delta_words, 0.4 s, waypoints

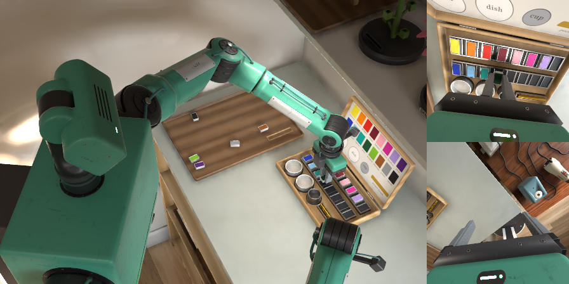R 217 1272 621, 0 100 0, -12 0 -99, 110. L 288 1461 1069, 0 100 -1, 42 -1 -91, 18. Camera 1509, -3 77 64, 100 4 0

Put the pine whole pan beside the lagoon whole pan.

R right 0 tipaway 0 L left 1 down 7 near 1 tipaway 0 close 18
